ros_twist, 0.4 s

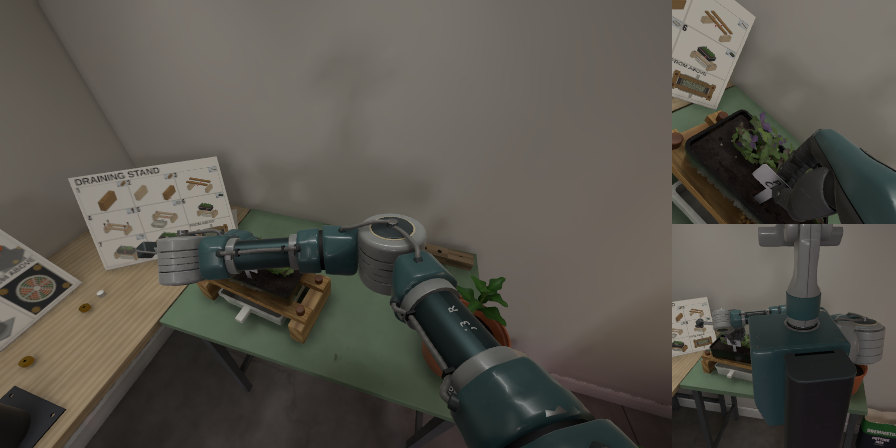R 541 198 200, 15 -6 -99, 96 -24 16, 0, tips 14 40 124, 19 52 126, 4 51 124, -12 48 121, -28 49 109. Base. Head -3 43. Camera 137 -4 695, 73 -4 -68, -5 -100 0

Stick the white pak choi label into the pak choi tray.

twist: {linear: {x: -0.004, y: 0.002, z: -0.021}, angular: {x: -0.13, y: -0.29, z: 0.00}}
gripper: {position: 0.000}
thumb: {thumb_x: 0.000, thumb_y: 0.000, thumb_z: 0.000}
index: {index_x: 0.000, index_y: 0.000, index_z: 0.000}
middle: {middle_x: 0.000, middle_y: 0.000, middle_z: 0.000}
ring: {ring_x: 0.000, ring_y: 0.000, ring_z: 0.000}
little: {little_x: 0.000, little_y: 0.000, little_z: 0.000}
cmd_vel: {linear: {x: 0.000, y: 0.000}, angular: {z: 0.000}}
head: {pan: 0.00, tilt: 0.00}
